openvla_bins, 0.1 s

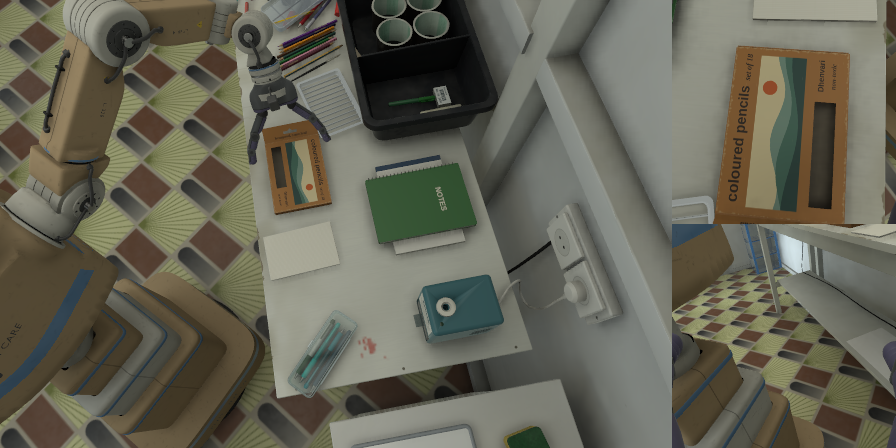R -412 445 790, 15 -84 52, 97 22 7, 126, tips 0 -74 146, 0 74 147. L -97 -159 947, 23 81 55, -95 30 -4, 126, tips 0 81 142, 0 -81 143. Camera 917, -7 -36 -93

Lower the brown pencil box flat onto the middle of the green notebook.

128 128 129 128 128 128 255 128 128 128 128 128 128 128 129 130 128 128 128 255 128 128 128 128 128 128
